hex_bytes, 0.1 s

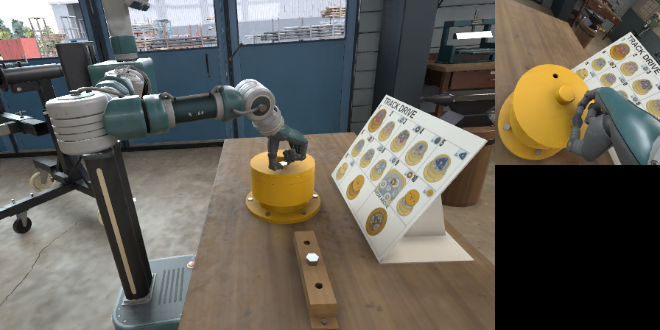R 76 318 693, -1 100 0, 79 0 62, 9, tips 17 29 107, 21 63 108, 7 43 72, -10 40 64, -21 39 58. Base. Camera 453, -2 40 92, 100 6 0

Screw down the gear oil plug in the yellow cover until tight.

7FF7F58098047FD9FEFFF80280C7FB8037EF7F68008017EA8017FF7EA8068077EE800800800
